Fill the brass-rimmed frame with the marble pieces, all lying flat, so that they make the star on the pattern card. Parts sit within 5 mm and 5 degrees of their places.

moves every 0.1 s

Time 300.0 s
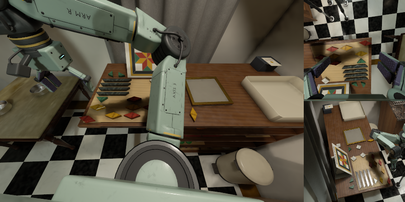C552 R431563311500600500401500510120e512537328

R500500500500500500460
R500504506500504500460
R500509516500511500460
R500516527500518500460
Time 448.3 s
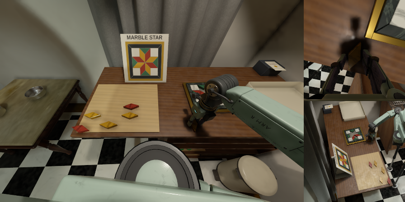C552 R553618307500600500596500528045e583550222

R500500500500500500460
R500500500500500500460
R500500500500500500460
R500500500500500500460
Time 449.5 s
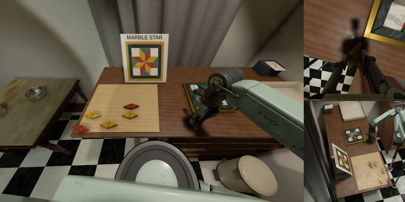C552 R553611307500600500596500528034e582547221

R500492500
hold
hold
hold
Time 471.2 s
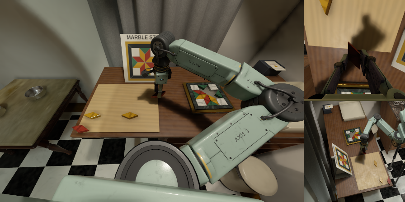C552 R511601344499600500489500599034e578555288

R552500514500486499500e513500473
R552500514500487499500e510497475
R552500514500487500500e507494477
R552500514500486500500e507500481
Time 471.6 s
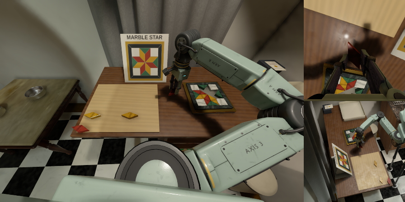C552 R533601350499600500470500595034e583554277

R551500513500486499500e506506487
R553500514500486499500
R553500514500487499500e502498492
R551500514501487499500e500491493
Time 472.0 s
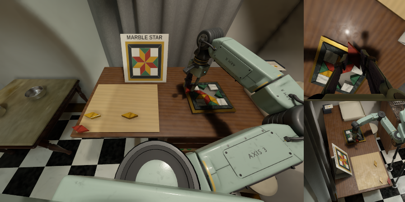C552 R556601356499600499451500587034e584556272

R551499514501486499500e500496497
R552499514501486499500e500502502
R551501514500487500500
R548503513500487499500
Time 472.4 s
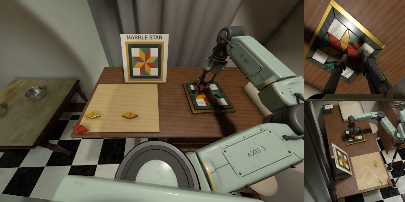C552 R578601362499600499435500576034e584556273

R540507512500489499500
R529511509501491499500
R515513506
R505513502501498499500
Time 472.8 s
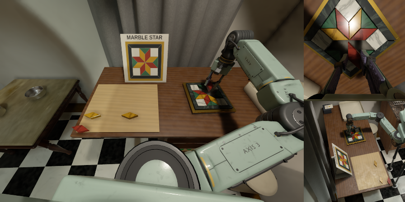C552 R589606365500600500427500568034e584559276

R500509501
R499504500
R499502500
hold
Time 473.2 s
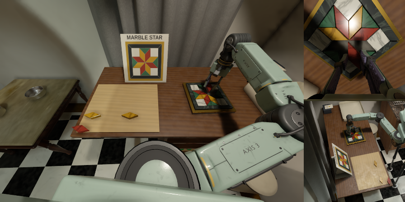C552 R589608364500600500427500568034e584560275

hold
hold
R500502500
R500504500
R500506500
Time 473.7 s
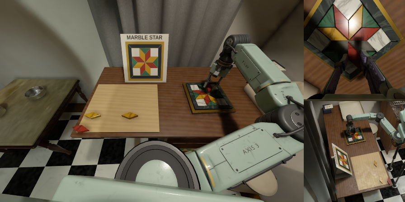C552 R589610365500600500427500568034e585561275

R500506500
R500506500
R500506501
R499505501
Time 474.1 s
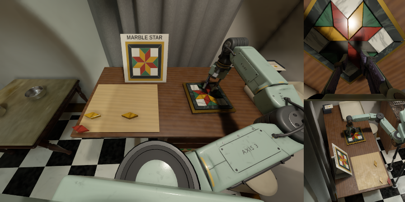C552 R589612365500600500427500568034e585562275

R499503501
R500501500
hold
hold
R500500500500500500515
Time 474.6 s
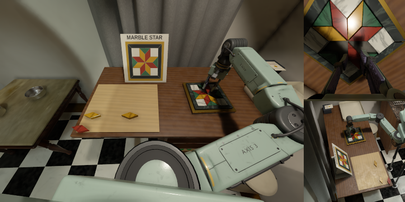C552 R589613365500600500427500568034e585563275

R500500500500500500506
hold
hold
R498494500500500500505
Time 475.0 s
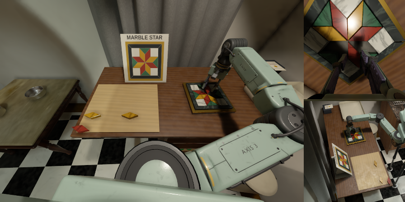C552 R589613365500600500427500568040e585563275

R495483499
R485476496500502500500
R470477491500503500500
R459483488499503500500
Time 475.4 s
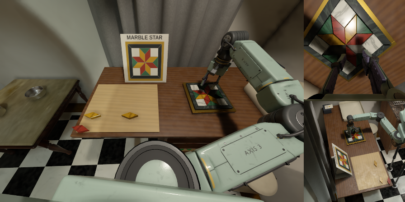C552 R582605363500600501428500570045e585558274

R453490487499503500500
R449496486500504501500
R449498486500504501500
R449499486499504501500
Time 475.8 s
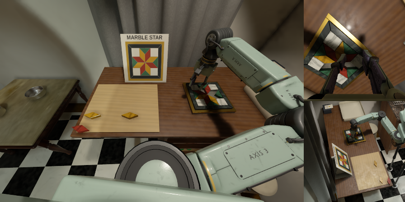C552 R561602357501600501432500573045e585555271

R448501486499504501500
R447501486500504501500
R448500487500503501500
R449500486500503501500
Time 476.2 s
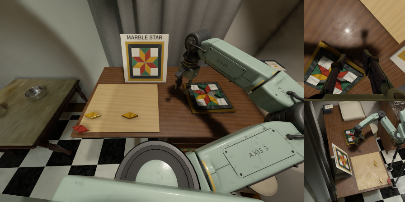C552 R539602351501600500436500577045e583553273

R447500486500504501500
R448500486499504501500
R447500486499503501500
R449500487500503501500
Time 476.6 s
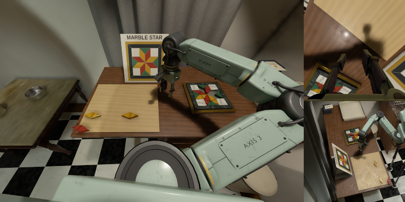C552 R516602345501600500440500580045e579549281

R449500486500504501500
R448500485500504501500
R448500486500504501500e480496531
R447500486500503501500e476502537
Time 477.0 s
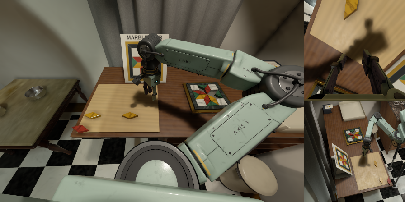C552 R494602339500600500445500584045e571545293

R449501487500503501500e473498535
R449500486500504501500e469494533
R449500486500504500500e467504537
R448500486500503500500e462505538
